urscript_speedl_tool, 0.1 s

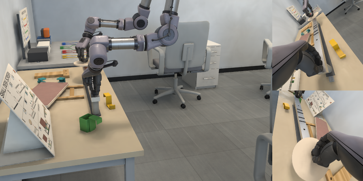R -329 440 1821, 2 100 0, -48 1 -88, 24, tips 15 28 123, 22 68 125, 5 66 125, -12 41 57, -27 39 52. L -196 469 1297, 1 100 0, 47 0 -89, 23, tips 16 -28 123, 22 -64 125, 5 -68 124, -12 -41 57, -27 -39 53. Base. Camera 1336, 0 34 94, 100 1 0

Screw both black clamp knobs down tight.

speedl(in_tool([-0.003, -0.005, 0.001, -0.04, 0.01, 1.88]), a=5) # right
rq_move(231) # right
set_thumb([0.000, 0.000, 0.000]) # right
set_index([0.000, 0.000, 0.000]) # right
set_middle([0.000, 0.000, 0.000]) # right
set_ring([0.000, 0.000, 0.000]) # right
set_little([0.000, 0.000, 0.000]) # right
speedl(in_tool([0.002, 0.007, 0.000, -0.03, 0.03, 2.04]), a=5) # left
rq_move(232) # left
set_thumb([0.000, 0.000, 0.000]) # left
set_index([0.000, 0.000, 0.000]) # left
set_middle([0.000, 0.000, 0.000]) # left
set_ring([0.000, 0.000, 0.000]) # left
set_little([0.000, 0.000, 0.000]) # left
set_base([0.000, 0.000, 0.00])
